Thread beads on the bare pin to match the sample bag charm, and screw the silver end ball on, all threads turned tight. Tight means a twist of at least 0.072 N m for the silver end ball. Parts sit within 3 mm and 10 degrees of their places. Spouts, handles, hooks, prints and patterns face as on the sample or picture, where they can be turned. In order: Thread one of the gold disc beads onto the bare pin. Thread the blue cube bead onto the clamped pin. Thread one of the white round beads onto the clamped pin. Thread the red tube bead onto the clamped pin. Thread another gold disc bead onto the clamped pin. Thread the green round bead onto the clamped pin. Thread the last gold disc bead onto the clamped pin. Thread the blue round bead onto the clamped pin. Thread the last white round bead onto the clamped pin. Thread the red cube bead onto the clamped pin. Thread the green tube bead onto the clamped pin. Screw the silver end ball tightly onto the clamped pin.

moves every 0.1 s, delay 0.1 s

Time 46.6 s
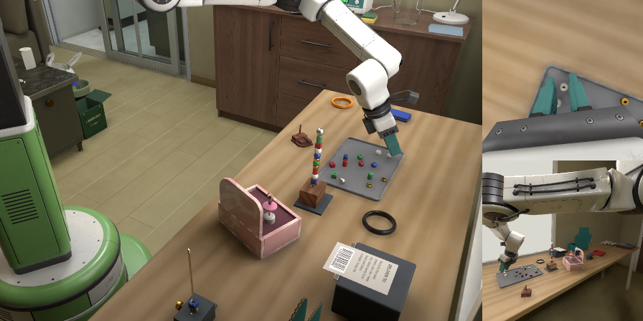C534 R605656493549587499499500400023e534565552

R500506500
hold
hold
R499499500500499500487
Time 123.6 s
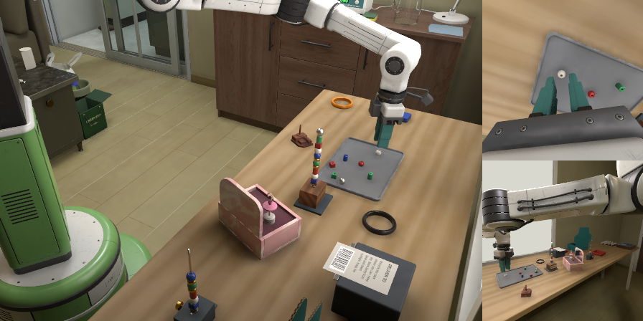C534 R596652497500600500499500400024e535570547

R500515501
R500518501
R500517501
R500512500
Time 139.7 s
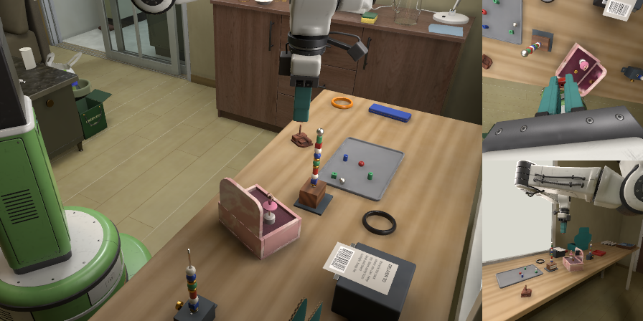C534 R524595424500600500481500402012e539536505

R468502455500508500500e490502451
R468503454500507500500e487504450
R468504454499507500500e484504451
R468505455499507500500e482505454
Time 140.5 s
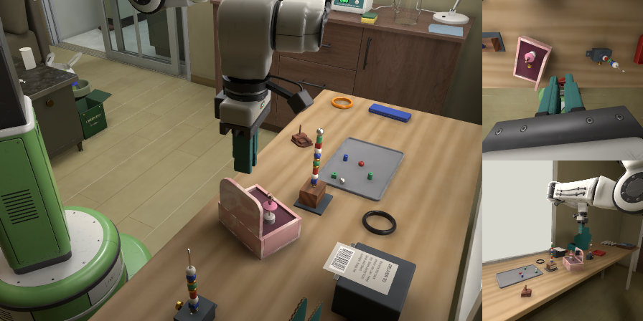C534 R497599386500600500461500408012e523540464

R468509456499507500500e466508457
R469511457499507500500
R473514463499506500500
R479517471500505500500
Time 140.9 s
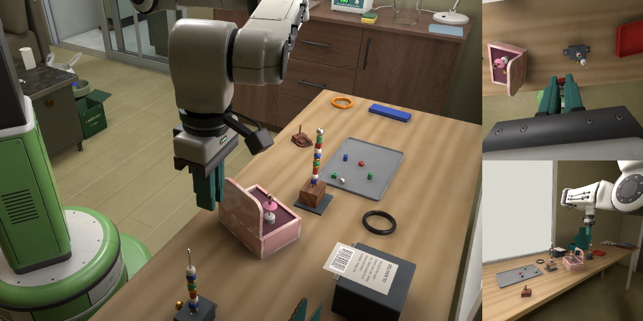C534 R485603370500600500452500412012e508544447

R488517482
R494514492
R499508498
hold
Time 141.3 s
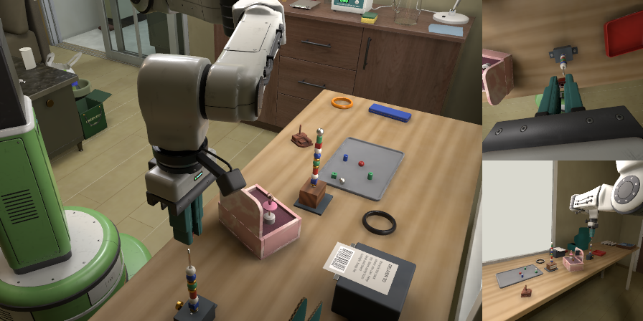C534 R480609364500600500449500414012e503548443

hold
hold
R500503500
R500507500
R500510500
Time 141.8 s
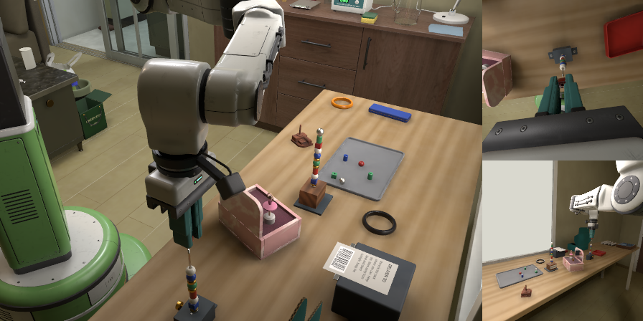C534 R480611363500600500449500414012e503549443

R500510500
R500510500
R500511500e500503500
R500516500e500506500
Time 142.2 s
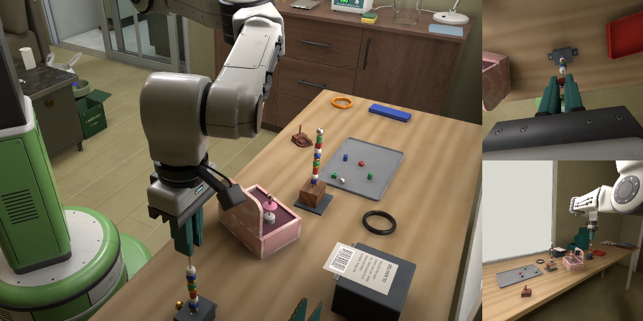C534 R480615363500600500449500414012e503551443

R499520500e499508498
R500518500e499508499
R500511500
hold
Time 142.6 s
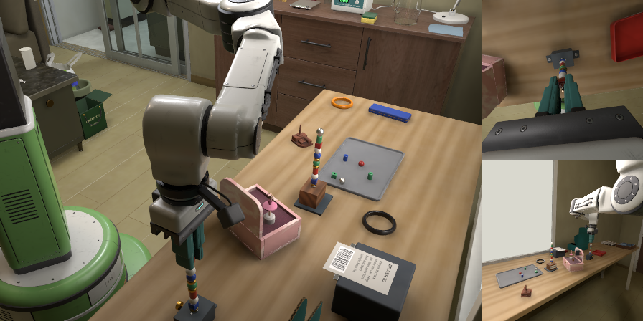C534 R480623363500600500449500414012e502554442

R500502500
R500500500
hold
hold
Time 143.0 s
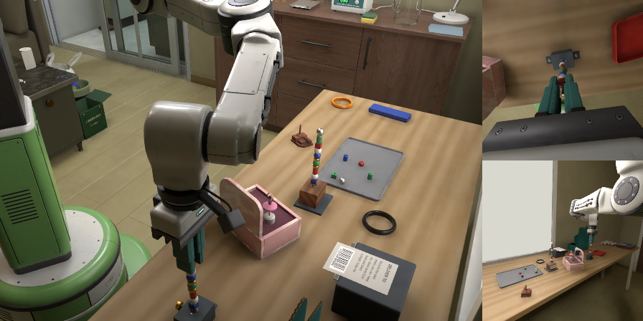C534 R480623363500600500449500414012e502555442

R500499500500500500511
hold
hold
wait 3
R500497500
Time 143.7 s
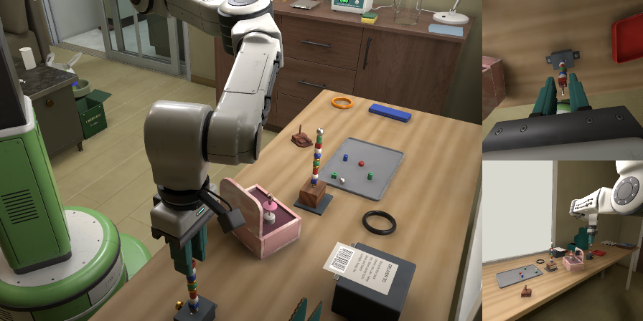C534 R480623363500600500449500414023e502555442

R500492500
R500482500
R500470501
R507466508
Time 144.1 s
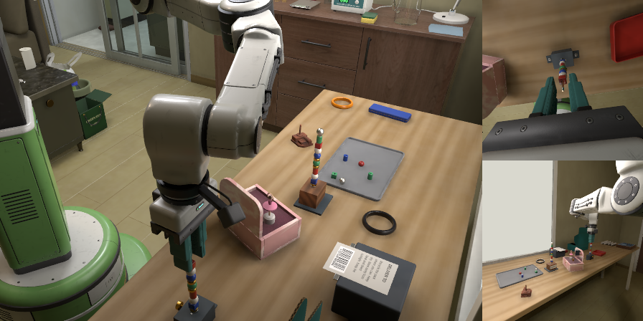C534 R480618363500600500449500414023e503551443

R518469518500498500500
R529479528500496500500e531484528
R535489534500495500500e535488534
R538497538500495500500e536493539
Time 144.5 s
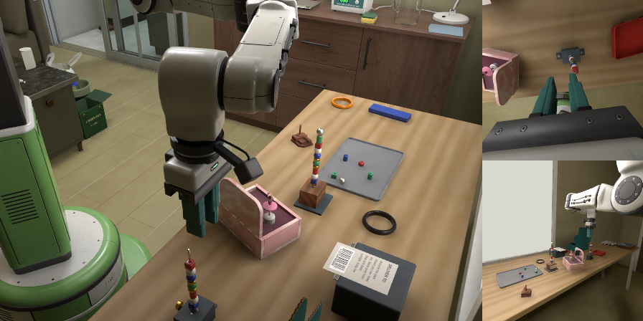C534 R491607374500600500453500411023e514545453

R539500539500494500500e533496539
R539501539500494500500
R539503538501495500500
R539505538501495500500
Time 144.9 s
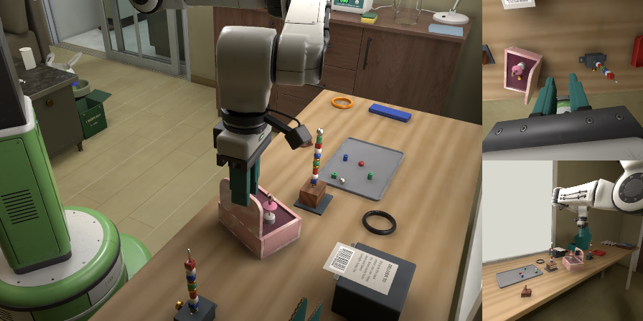C534 R505607388500600499460499408023e528544470

R539506538501495500500e521499542
R539507538500495500500e519501542
R539509537500495500500e516503540
R539512537500494500500e514506540
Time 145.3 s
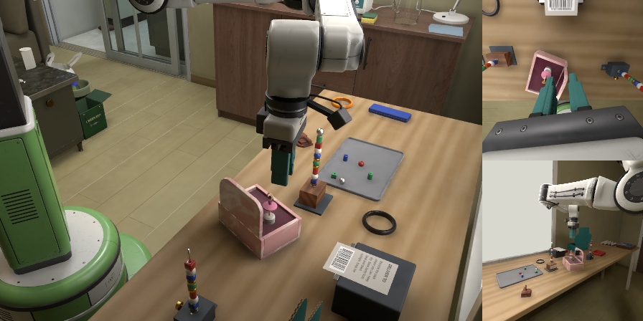C534 R524610406500600499468499405023e536545488

R539514537501494500500e511505537
R538515536501495500500e509507537
R537517536500495500500e507508534
R537518536500495500500e506511536
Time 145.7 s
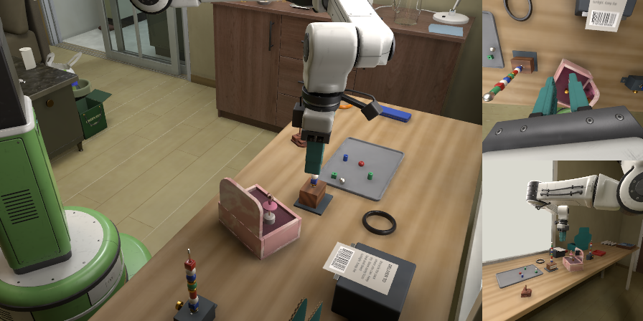C534 R538616419500600500474500403023e540548503

R536519537500494500500e504510533
R535519536500494500500e503510532
R535521537500495500500e502513530
R535519537500495500500e501509529
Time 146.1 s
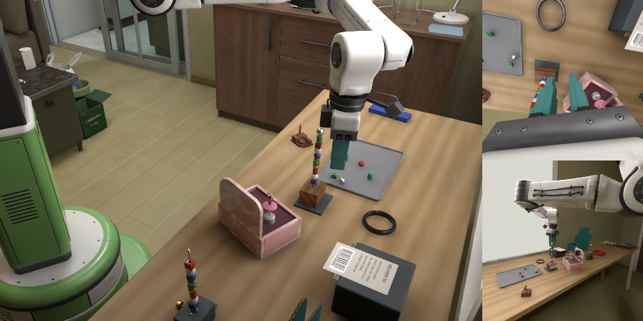C534 R555625437500600500483500401023e541552517

R533524538500495500500
R533521537500494499500
R533522538500494499500
R532523537500495500500e497513520
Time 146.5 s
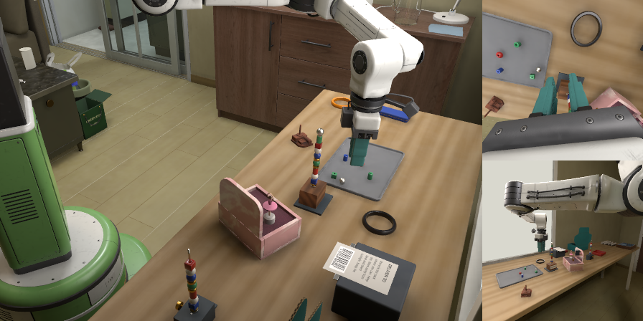C534 R569635453500600500491500400023e541559528

R532524537500495500500e497513516
R528525533500495500500e497512513
R522528527500496500500
R514524518
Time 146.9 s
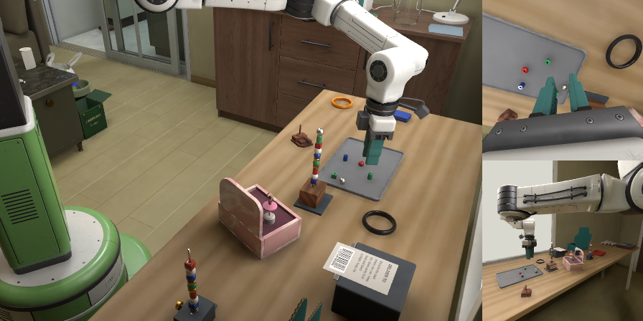C534 R581646466499600500498499400023e539565534

R507519509500499499500
R502511503
hold
R500501500
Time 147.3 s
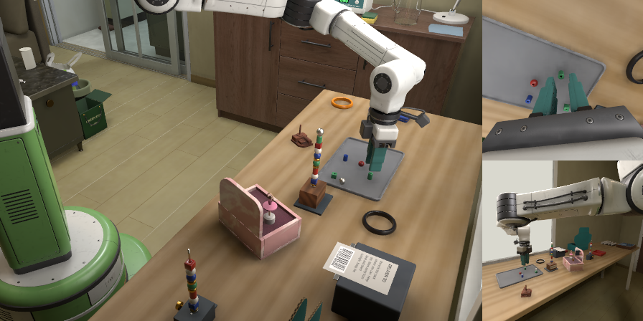C534 R583651469500600499499499400023e539568534

hold
hold
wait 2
R500499499
R500498499
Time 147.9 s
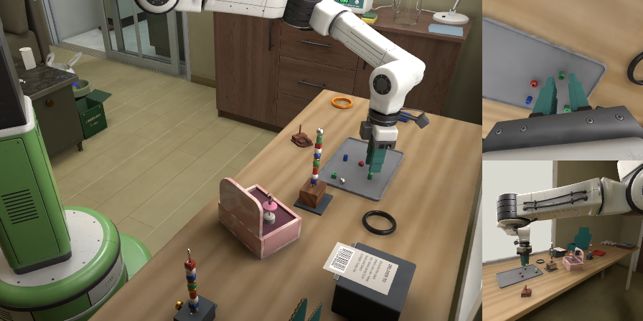C534 R583651469500600500499500400023e539568534

hold
hold
hold
R500504501
R500509502
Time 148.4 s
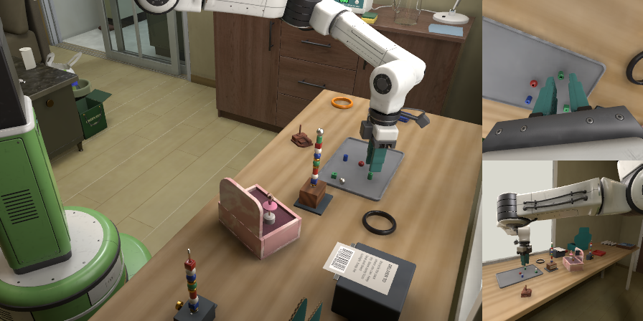C534 R583651469500600499499499400023e539568534

R499516502
R499519501
R500517501
R500512501
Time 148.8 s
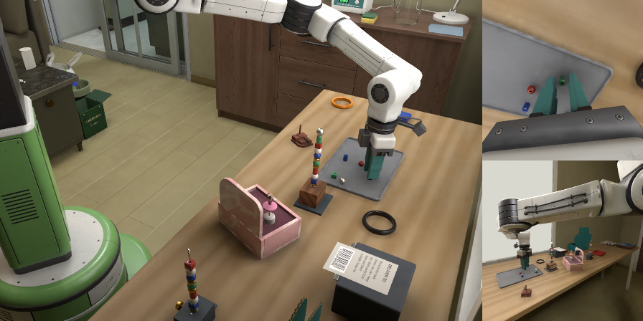C534 R583659469500600500499500400023e538573533

hold
R500502499
hold
R500500500500500500485
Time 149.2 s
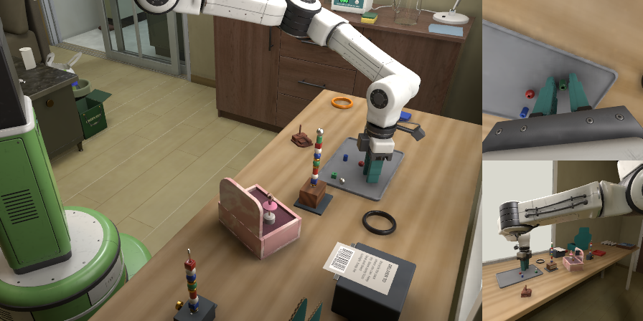C534 R583660469500600500499500400023e538574533

hold
hold
hold
hold
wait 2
